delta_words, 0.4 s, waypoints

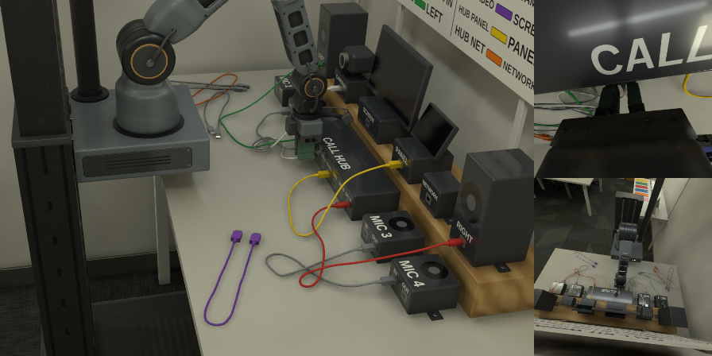R 127 850 1545, 0 100 0, 24 0 -97, 15. Base. Camera 889, 2 51 86, 100 -4 0

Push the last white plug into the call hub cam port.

R right 7 away 2 tipright 1 close 14 B500500500
